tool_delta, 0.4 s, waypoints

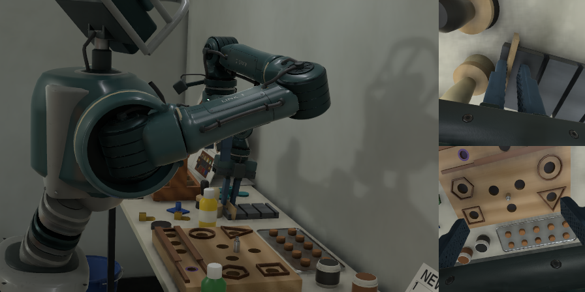R 11 316 1459, 0 100 0, -29 0 96, 110. L 52 540 1837, -13 99 -3, 95 13 28, 14. Base. Camera 574, 1 21 98, 100 -5 0

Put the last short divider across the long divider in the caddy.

R500500500 L500501501486499500499 B500500500
